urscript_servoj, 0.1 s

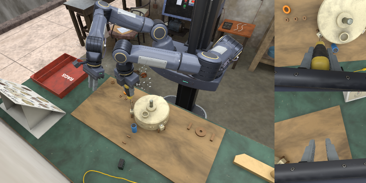R joints 48 51 75 91 98 -75 48, 570 -289 1046, 34 -6 -94, -17 -99 0, 24. L joints -10 73 70 58 106 -101 -127, 516 -96 1072, -1 0 -100, 18 98 0, 29. Torso joints 576. Base. Camera 916 270 1673, -52 -41 -75, -56 83 -7
servoj([0.8307, 0.8875, 1.3096, 1.5915, 1.7155, -1.3094, 0.8302]) # right
rq_move(200) # right
servoj([-0.1826, 1.2805, 1.2244, 1.0134, 1.8499, -1.7650, -2.2128]) # left
rq_move(188) # left
set_torso([0.576])
set_base([0.000, 0.000, 0.0000])

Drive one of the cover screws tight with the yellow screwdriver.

servoj([-0.1896, 1.2560, 1.1801, 1.0230, 1.8878, -1.7388, -1.6776]) # left
rq_move(255) # left
set_base([0.000, 0.000, 0.0004])
